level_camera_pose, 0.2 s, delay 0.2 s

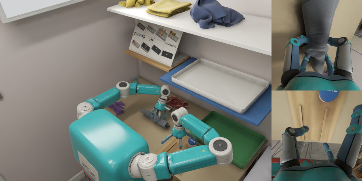R 165 1034 867, 0 100 -1, 5 -1 -100, 60, tips 0 -37 123, 96 0 109, 0 36 123, -96 0 108. L 60 1111 1161, -31 90 -29, 1 -30 -95, 51, tips 0 34 122, 31 0 123, 0 -30 122, -29 0 123. Base. Camera 1153, -5 59 80, 100 8 0
R541758467500600499505499400060t500500500i500500500m500500500r500500500 L515778540469590471501470405051t500500500i500500500m500500500r500500500 B500500500

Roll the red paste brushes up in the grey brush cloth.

Rt500499500r500500501 L521781546481596482498481402036t500491498i482500494m500516494r518500493
